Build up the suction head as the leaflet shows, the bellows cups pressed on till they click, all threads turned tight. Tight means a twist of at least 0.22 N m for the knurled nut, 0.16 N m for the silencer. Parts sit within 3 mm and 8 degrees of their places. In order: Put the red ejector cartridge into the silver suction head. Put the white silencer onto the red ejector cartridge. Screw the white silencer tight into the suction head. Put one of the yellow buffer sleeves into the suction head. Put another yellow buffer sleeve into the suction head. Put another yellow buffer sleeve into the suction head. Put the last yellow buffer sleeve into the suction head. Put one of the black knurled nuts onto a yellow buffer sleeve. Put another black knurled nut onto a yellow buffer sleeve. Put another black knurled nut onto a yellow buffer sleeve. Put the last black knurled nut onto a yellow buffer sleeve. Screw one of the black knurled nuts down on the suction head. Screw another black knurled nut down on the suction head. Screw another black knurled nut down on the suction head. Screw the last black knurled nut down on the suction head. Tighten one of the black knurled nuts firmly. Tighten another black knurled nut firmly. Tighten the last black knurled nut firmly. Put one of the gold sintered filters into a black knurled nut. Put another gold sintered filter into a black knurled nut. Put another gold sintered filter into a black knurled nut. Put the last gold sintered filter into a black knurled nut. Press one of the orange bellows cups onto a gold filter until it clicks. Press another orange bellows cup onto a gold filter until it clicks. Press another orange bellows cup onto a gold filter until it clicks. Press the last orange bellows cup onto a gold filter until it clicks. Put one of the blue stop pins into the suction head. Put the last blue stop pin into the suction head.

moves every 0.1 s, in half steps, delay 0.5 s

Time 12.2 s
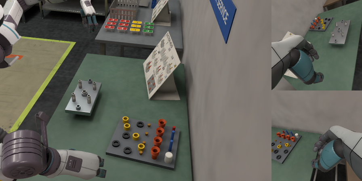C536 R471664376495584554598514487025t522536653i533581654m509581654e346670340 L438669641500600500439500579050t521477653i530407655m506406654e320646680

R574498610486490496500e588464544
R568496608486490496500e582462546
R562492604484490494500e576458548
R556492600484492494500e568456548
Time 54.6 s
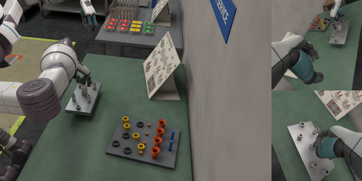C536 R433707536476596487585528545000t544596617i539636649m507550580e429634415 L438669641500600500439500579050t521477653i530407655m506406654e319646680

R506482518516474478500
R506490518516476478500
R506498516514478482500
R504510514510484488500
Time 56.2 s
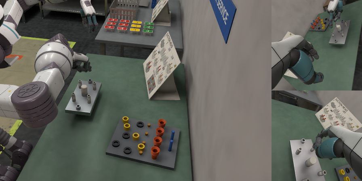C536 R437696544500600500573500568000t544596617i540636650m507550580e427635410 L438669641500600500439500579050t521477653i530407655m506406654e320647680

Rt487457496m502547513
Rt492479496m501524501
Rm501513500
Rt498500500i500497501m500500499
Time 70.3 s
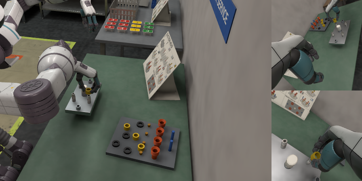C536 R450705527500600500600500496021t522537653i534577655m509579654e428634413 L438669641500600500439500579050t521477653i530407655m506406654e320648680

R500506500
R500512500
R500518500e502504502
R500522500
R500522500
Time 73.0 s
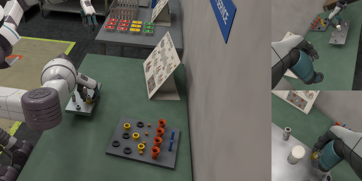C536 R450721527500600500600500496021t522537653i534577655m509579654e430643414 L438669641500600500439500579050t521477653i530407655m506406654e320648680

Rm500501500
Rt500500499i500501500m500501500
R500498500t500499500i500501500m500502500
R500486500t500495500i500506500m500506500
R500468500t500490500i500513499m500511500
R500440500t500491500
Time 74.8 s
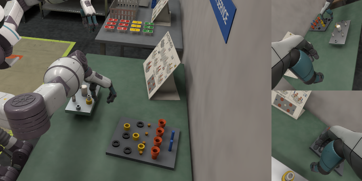C536 R471710513499600500600501499044t521526653i534590654m509591654e423639401 L438669641500600500439500579050t521477653i530407655m506406654e320648680

R564538458
R538540474500498498500
R518536488
R504522498
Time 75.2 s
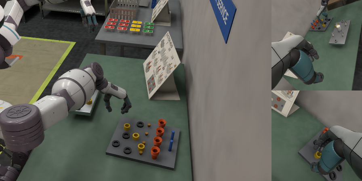C536 R490717501499600500600501502044t521526653i534590654m509591654e420645394 L438668641500600500439500579050t521477653i530407655m506406654e320648680

hold
hold
R500500500
hold
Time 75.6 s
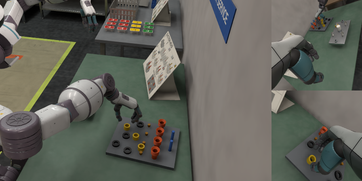C536 R501724493499600500600501504044t521526653i534590654m509591654e419650391 L438669641500600500439500579050t521477653i530407655m506406654e320647680

R500506500
R500516500
R500526498500498500500e502508502
R500530498
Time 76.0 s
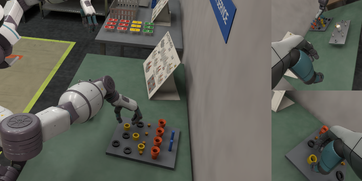C536 R501726493500600500600500504044t521526653i534590654m509591654e420652391 L438669641500600500439500579050t521477653i530407655m506406654e320647680

R500528498
R500524500
R500516500
hold
hold
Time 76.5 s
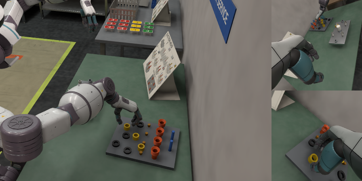C536 R501730493500600500600500505044t521526653i534590654m509591654e420654391 L438669641500600500439500579050t521477653i530407655m506406654e320648680

hold
Rt500501500i500499500m500499500
Rt500504500i500495500m500496500
hold
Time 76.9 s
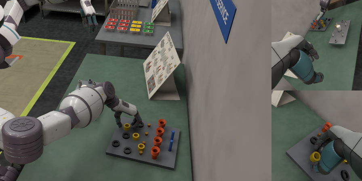C536 R501734493500600500600500505044t521526653i534590654m509591654e420656391 L438669641500600500439500579050t521477653i530407655m506406654e320648680

Rt500504500i500496500m500496500
Rt500503500i500495500m500496500
Rt500503500m500496500
Ri500496500m500496500
Rt500503500i500495500m500496500
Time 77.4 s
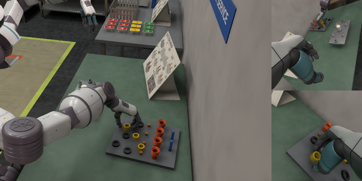C536 R501734493500600500600500505038t522529653i534587654m509588654e420656391 L438669641500600500439500579050t521477653i530407655m506406654e320648680

Rt500503500m500496500
Rt500503500i500495500m500496500
Rt499500500i500495500m500496500
Ri500499500m499500500
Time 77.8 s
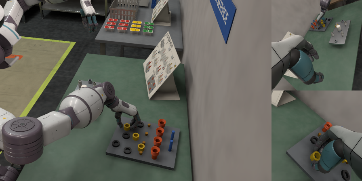C536 R501734493500600500600500505030t522532653i534582654m509583654e420656391 L438669641500600500439500579050t521477653i530407655m506406654e320648680

Rt500507499i499498499m499498499
Rt502515497i499496498m499496498
R500498500t502518495i499493497m500493497
R500484500
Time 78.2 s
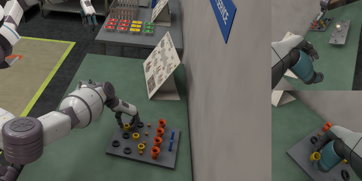C536 R501734493500600500600500505025t522534653i534578655m509580654e420656391 L438669641500600500439500579050t521477653i530407655m506406654e320648680

R496466502t501516496i498491498m500491497
R482446510e496468498
R464434520500502500500e494454498
R442424530e494450500
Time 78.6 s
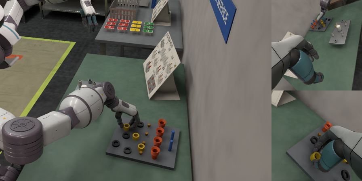C536 R501734493500600500600500505022t522536653i534577654m508579654e420656391 L438669641500600500439500579050t521477653i530407655m506406654e320648680

R428424538500504500500e496454504 Le500500500
R418428542e498456508 Le502506500
R420426542500504502500e500450516
R418428544e500450516
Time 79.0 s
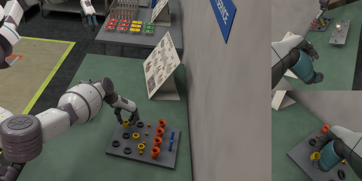C536 R499726494500600500600500505021t521536653i534576655m509579654e419653391 L438669641500600500439500579050t521477653i530407655m506406654e320648680

R414434544500504502500e502454520
R408444546e506458530
R404454550498504502500e510456536
R402468552498504502500e514458544
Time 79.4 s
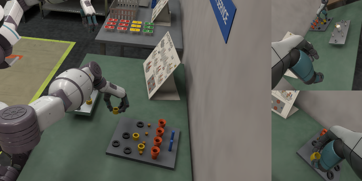C536 R485711501501600501600499503021t521536653i533576655m509579654e418644391 L438669641500600500439500579050t521477653i530407655m506406654e320648680

R400482554498504502500e518464548
R398496554e522472560
R398504554500502502500e524476564
R404510548500504502500
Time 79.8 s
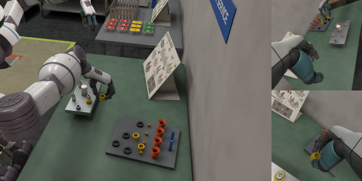C536 R467698510501600501600499500021t521536653i533576655m509579654e418634394 L438669641500600500439500579050t521477653i530407655m506406654e320648680

R416512544
R438516534498502502500
R458522524
R476530512
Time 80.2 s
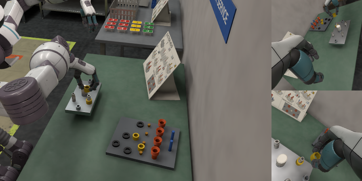C536 R447695520501600500600499498021t521536653i533576655m509579654e422627404 L438669641500600500439500579050t521477653i530407655m506406654e320648680

R486536506
R494536502e508514512
R500532502
R500520500
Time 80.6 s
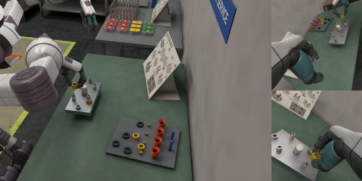C536 R432698528501600500600499496021t521536653i533576655m509579654e426625416 L438669641500600500439500579050t521477653i530407655m506406654e320648680

hold
hold
R500500500
hold
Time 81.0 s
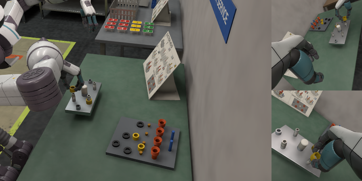C536 R429704529500600500600500496021t521536653i533576655m509579654e429628420 L438669641500600500439500579050t521477653i530407655m506406654e320648680

R500504500
R502508500
R502514500
R500518500
R500520500
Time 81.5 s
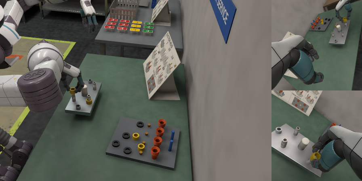C536 R429706529500600500600500496021t521536653i533576655m509579654e429629421 L438669641500600500439500579050t521477653i530407655m506406654e320648680

R500520500
R500520500
R500518500
R500512500
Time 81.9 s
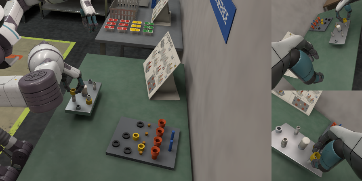C536 R429708529500600500600500496021t521536653i533576655m509579654e430630421 L438669641500600500439500579050t521477653i530407655m506406654e320648680

R500506500
hold
hold
hold
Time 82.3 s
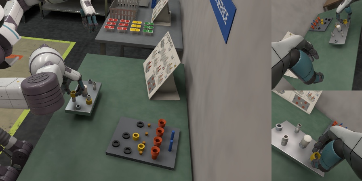C536 R429712529500600500600500496021t521536653i533576655m509579654e431633421 L438669641500600500439500579050t521477653i530407655m506406654e320648680

R500510500e500496504
R500520500e502504506
R500526500
R500528498
R502526500
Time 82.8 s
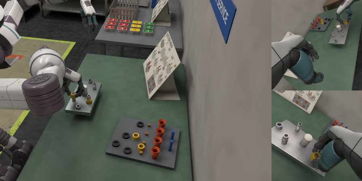C536 R429713529500600500600500496021t521536653i533576655m509579654e431634422 L438669641500600500439500579050t521477653i530407655m506406654e320648680

R500522500
R500512500
hold
hold
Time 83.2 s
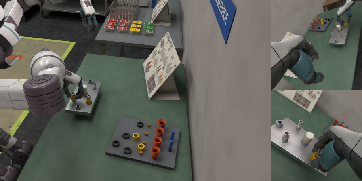C536 R429718529500600500600500496021t521536653i533576655m509579654e432636422 L438669641500600500439500579050t521477653i530407655m506406654e320648680

hold
Rt501512497i499494498m500494498
R500500500t500504499i500498499m500498499
Rt500499500i500501500m500501500
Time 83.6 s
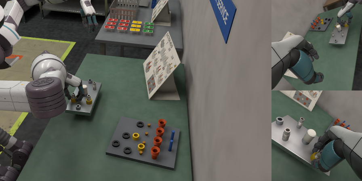C536 R429721529500600500600500496021t521536653i533576655m509579654e432638423 L438669641500600500439500579050t521477653i530407655m506406654e320648680

hold
Rt500499500i500501500m500501500
R500498500i500501500m500501500
R500486500t500497500i500503500m500503500
R500470500t500493500i499510500m500507500
R500444500t500490500i500513500m500511500e488462492
R502426498t501494500i500510500m500507500e482448486
R520426486500492500500
